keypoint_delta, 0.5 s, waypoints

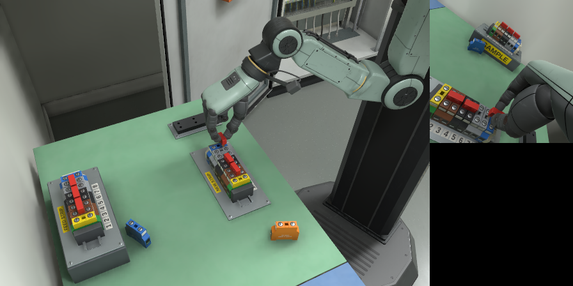R 18 688 695, -7 100 -2, -93 -7 -35, 0, tips 19 44 148, 22 69 150, 8 54 76, -13 51 68. Base. Camera 794, 0 72 70, 100 0 0

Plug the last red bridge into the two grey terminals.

R503501486499501497499501498t502511497i502489496m500499501r500501499 B500500500
